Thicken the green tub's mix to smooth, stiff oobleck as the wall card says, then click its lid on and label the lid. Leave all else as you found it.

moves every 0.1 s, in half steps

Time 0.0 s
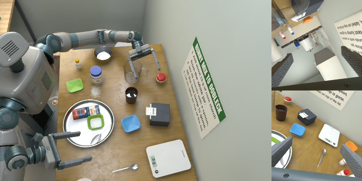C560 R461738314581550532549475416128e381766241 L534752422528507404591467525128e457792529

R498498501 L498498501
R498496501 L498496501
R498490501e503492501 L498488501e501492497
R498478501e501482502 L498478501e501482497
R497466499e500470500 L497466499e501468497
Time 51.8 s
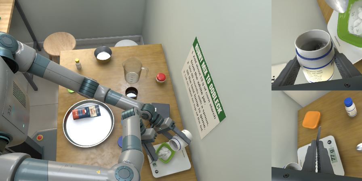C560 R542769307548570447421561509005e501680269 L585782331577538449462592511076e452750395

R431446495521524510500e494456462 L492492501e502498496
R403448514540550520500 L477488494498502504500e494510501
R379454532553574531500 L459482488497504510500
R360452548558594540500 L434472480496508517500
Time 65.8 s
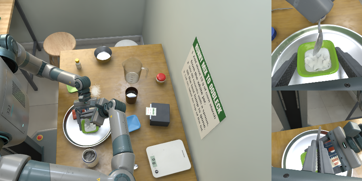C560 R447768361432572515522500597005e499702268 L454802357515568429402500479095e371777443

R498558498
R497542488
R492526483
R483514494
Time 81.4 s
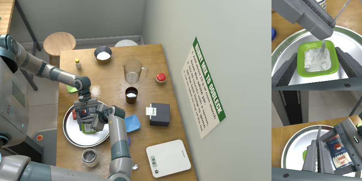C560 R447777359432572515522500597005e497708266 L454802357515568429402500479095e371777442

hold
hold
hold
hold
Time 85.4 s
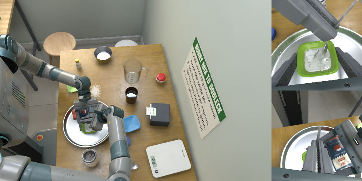C560 R444777360432572515522500597005e497709268 L454802357515569429402500479095e371777442

R526498538e506494536
R551498505e502492504
R548498473e499492474
R510498455e496498458
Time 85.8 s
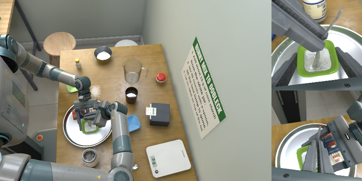C560 R450778363432572515522501597005e497708270 L454802357515568429402500480095e371777442

R470498461e497498466
R445500493
R450500525
R486498544
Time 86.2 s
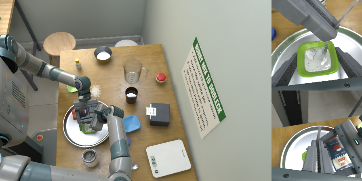C560 R444778360432572515522500597005e497708268 L454802357515569429402500479095e371777442

R526498538
R551498505
R548498473
R512498459
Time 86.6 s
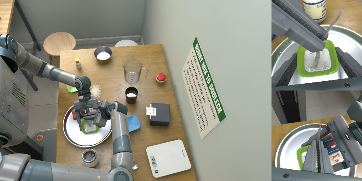C560 R450778363432572515522501597005e497708270 L454802357515568429402500480095e371777442

R475498466
R464498481
hold
hold
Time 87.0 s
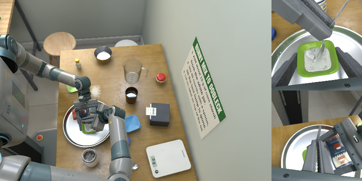C560 R447777359432572515522500597005e497708266 L454802357515568429402500479095e371777442

hold
hold
R479498514e504496518
R469500529
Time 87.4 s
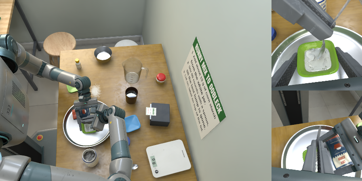C560 R446777359432572515523500597005e497708266 L454802357515568429402500480095e371777442

R490500537
R527498533
R551498503
R548498473
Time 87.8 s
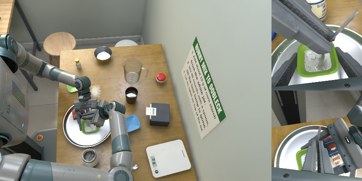C560 R448778364432572515522501598005e497708272 L454802357515568429402500480095e371777442

R510498455
R470498461
R445498493
R450500525
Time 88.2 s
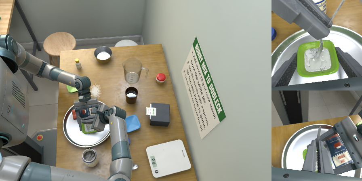C560 R447778358432572516523500597005e497708266 L454802357515569429402500479095e371777443

R486498544
R526498538e504498540
R551498505e502492504
R547498471e501486474
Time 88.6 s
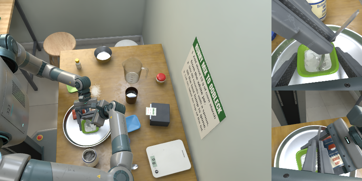C560 R448777364432572515522501598005e497708272 L454802357515568429402500480095e371777442

R512500455e498494458
R470498461
R445498493
R450498525
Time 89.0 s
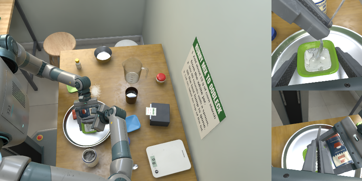C560 R447778358432572516523500597005e497708266 L454802357515569429402500479095e371777443

R486498544
R526498538
R551498505
R548498473
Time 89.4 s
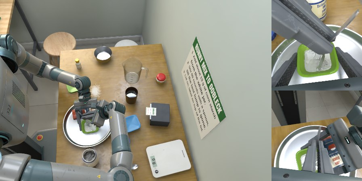C560 R448777364432572515522501598005e497709272 L454802357515568429402500480095e371777442

R512500455
R470498461
R445498493e500498500
R448498525
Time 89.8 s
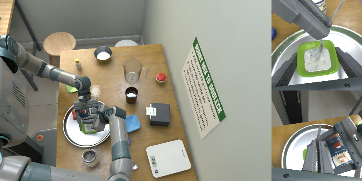C560 R447778358432572516523500597005e497708266 L454802357515569429402500479095e371777443

R486498542
R526500538
R551498505
R548498473
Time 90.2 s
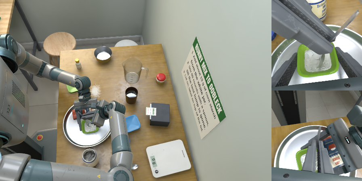C560 R448778364432572515522501598005e497709272 L454802357515568429402500480095e371777442

R512498455
R472498461
R445500493
R448500525
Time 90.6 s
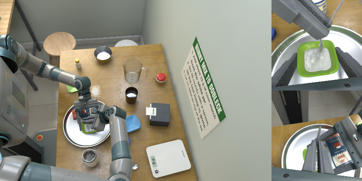C560 R447778359432572516523500597005e497708266 L454802357515569429402500479095e371777442

R484498542e505502546
R526498538e506494536
R551498505
R548498473
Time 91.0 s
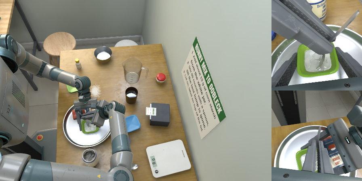C560 R448778364432572515522501597005e497708272 L454802357515568429402500480095e371777442

R512498455
R472498461
R447498493
R450500525
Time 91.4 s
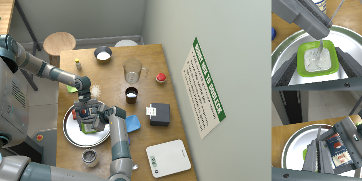C560 R447778358432572516523500597005e497708266 L454802357515569429402500479095e371777442

R486498542
R526500538
R551498505
R546498473
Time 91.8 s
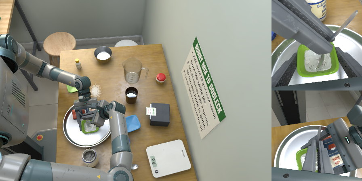C560 R448778364432572515522501598005e497709272 L454802357515568429402500480095e371777442

R510498461e498492464
R475498466e499492472
R464498481e499498486
Re499500494
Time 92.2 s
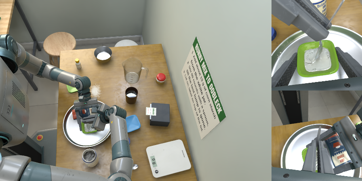C560 R447778359432572516522500597005e497708266 L454802357515569429402500479095e371777442

hold
hold
hold
R481498514
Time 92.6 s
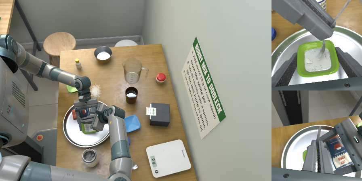C560 R447778359432572515522500597005e497708266 L454802357515568429402500480095e371777442

R471498529
R490500537
R525500534
R551498503
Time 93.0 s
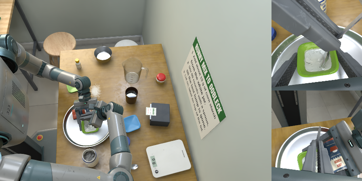C560 R445778364432572515522501598005e497709271 L454802357515568429402500480095e371777442

R546498473
R510498455
R470498461
R447498493e500498500
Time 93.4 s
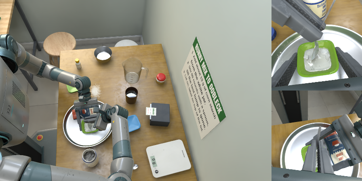C560 R449777359432572516523500597005e497709266 L454802357515569429402500480095e371777443

R450500525
R486498542
R526500538
R551498505
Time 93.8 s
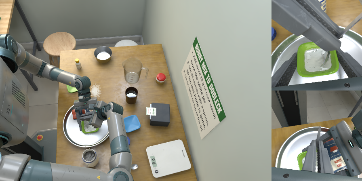C560 R445778364432572515522501598005e497709271 L454802357515568429402500480095e371777442

R548498473
R510498455
R470498461
R445498493
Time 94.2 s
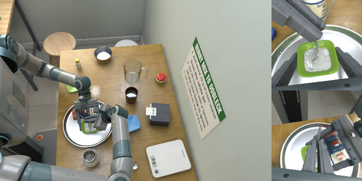C560 R449777359432572516523500597005e497708266 L454802357515569429402500480095e371777442

R450500525
R486498542e505502546
R526500538e506496536
R551498505
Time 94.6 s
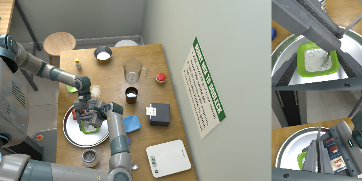C560 R445778364432572515522501598005e497709271 L454802357515568429402500480095e371777442

R548498473
R512498455
R472498461
R445498493
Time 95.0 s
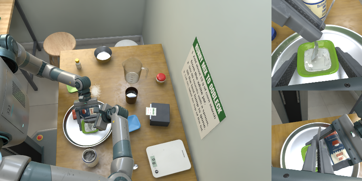C560 R449778359432572516523500597005e497708266 L454802357515569429402500480095e371777443

R448498525
R484498542
R526500538
R551498505
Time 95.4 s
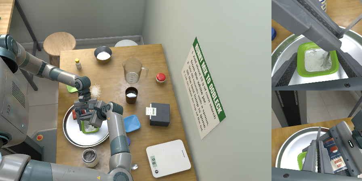C560 R445778364432572515522501598005e497709271 L454802357515568429402500480095e371777442

R548498473
R512498457e498490458
R472498461e499492466
R447498493
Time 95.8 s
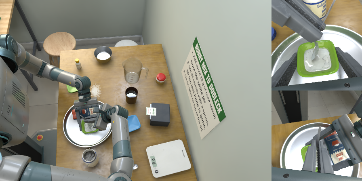C560 R449777359432572516523500597005e497708266 L454802357515569429402500480095e371777442

R450500525
R486498542
R526498538
R549498505
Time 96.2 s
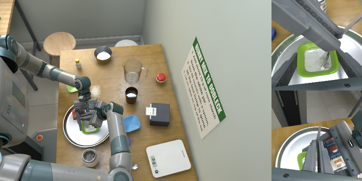C560 R445778364432572515522501598005e497709271 L454802357515568429402500480095e371777442

R546498473
R510500455
R472498461
R447498493
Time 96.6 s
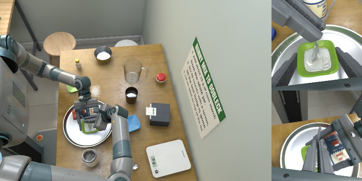C560 R449778359432572516523500597005e497709266 L454802357515569429402500480095e371777443

R450498525e503500532
R484498542
R526500538
R551498505
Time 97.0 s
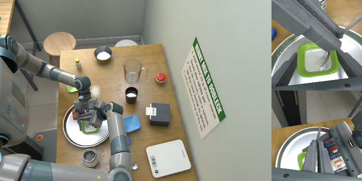C560 R445778364432572515522501598005e497709272 L454802357515568429402500480095e371777442

R548498473
R512498459
R475498466
R464498481
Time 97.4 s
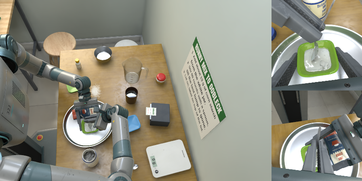C560 R449777359432572516523500597005e497708267 L454802357515569429402500479095e371777443

hold
hold
hold
hold
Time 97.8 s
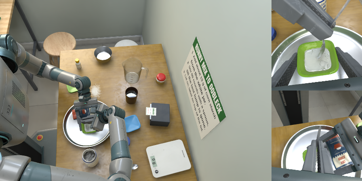C560 R447777359432572515522500597005e497709266 L454802357515569429402500480095e371777442

R479500514
R469500529
R490500537
R525498534
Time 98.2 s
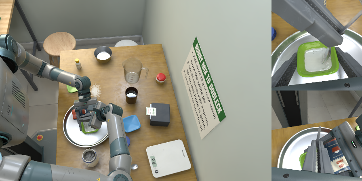C560 R444778362432572515522501598005e497710270 L454802357515568429402500479095e371777442

R551498505
R548498473e501486474
R512498455e500486458
R472498459e498492464
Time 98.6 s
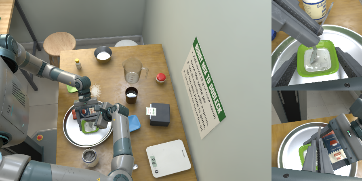C560 R451778361432572516523500597005e497708268 L454802357515569429402500480095e371777442

R445498493
R450498525
R486498544
R526498538
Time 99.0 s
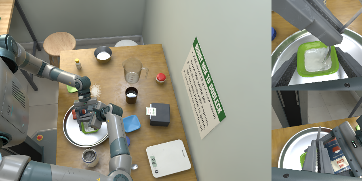C560 R444778362432572515522501598005e497709270 L454802357515568429402500479095e371777442

R551498505
R547498471
R510500455
R470498461
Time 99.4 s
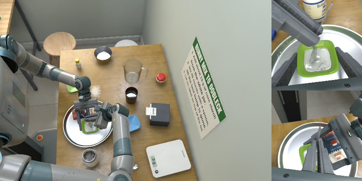C560 R451778361432572516523500597005e497709268 L454802357515569429402500480095e371777443

R445498493
R450498525
R486498544e505502546
R526500538e504498538
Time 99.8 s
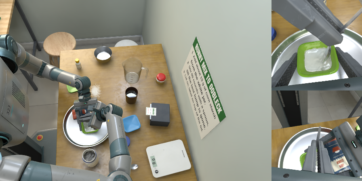C560 R444777362432572515522501598005e497710270 L454802357515568429402500479095e371777442

R551498505e502492504
R547498471
R512498455
R470498461
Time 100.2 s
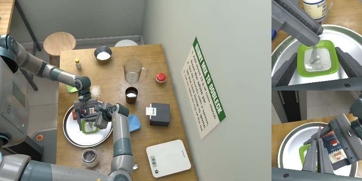C560 R451777361432572516523500597005e497708268 L454802357515569429402500480095e371777443

R445500493
R448500525
R486498542
R526498538
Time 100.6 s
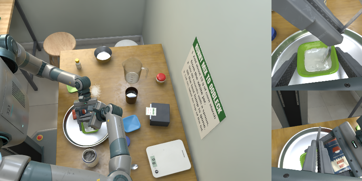C560 R444778362432572515522501598005e497710270 L454802357515568429402500479095e371777442

R551498507
R548498473e501486474
R512498457e498490458
R472498461e498492464
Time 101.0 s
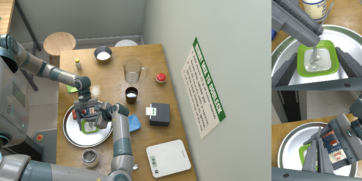C560 R451778361432572516523500597005e497708268 L454802357515569429402500480095e371777442

R445498491e498506498
R450500525e501508530
R486498542
R526500538
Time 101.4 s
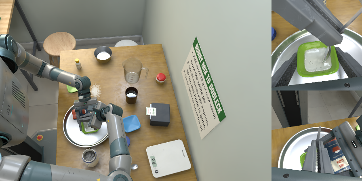C560 R444778362432572515522501598005e497709270 L454802357515568429402500479095e371777442

R551498505
R548498473
R512498457
R470498461
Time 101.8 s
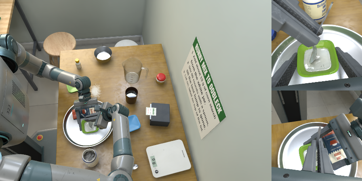C560 R451778361432572516523500597005e497709268 L454802357515569429402500480095e371777442

R445498493
R448498525
R486498542
R526500536e506496536
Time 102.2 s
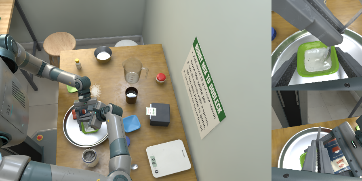C560 R444778362432572515522501598005e497710270 L454802357515568429402500479095e371777442

R551498505
R548498473
R512498461
R477498466
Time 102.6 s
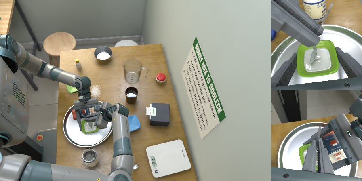C560 R451778361432572516523500597005e497708268 L454802357515569429402500480095e371777442

R464498481
hold
hold
hold
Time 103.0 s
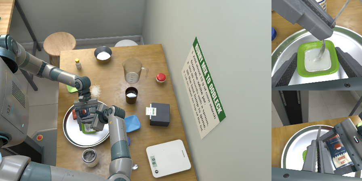C560 R447777359432572515522500597005e497709266 L454802357515568429402500479095e371777442

hold
hold
hold
hold
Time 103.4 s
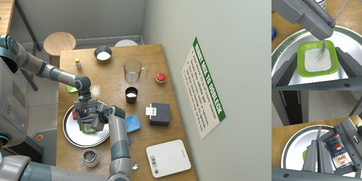C560 R447777359432572515522500597005e497709266 L454802357515568429402500480095e371777442

hold
R481500514
R469500529
R490500537
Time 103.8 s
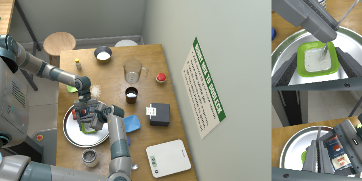C560 R445778360432572515522500597005e497709268 L454802357515569429402500480095e371777443

R525498534
R551498503
R548498473
R512498457e498490458
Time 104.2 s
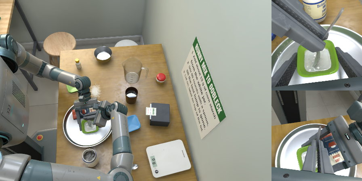C560 R450778363432572515522501597005e497710270 L454802357515568429402500480095e371777442

R472498461e499490466
R445498493500500498500e500498498
R448498525e501508532
R484498542e502508544
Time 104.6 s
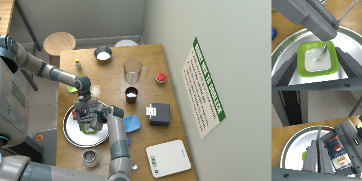C560 R444777360433572515523500597005e497709268 L454802357515569429402500479095e371777442

R526500538e504502536
R551498505
R547498471
R512498455
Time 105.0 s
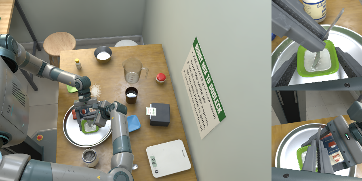C560 R450778363432572515523500597005e497709270 L454802357515569429402500480095e371777442

R472498461
R447498493
R448498525
R484498542
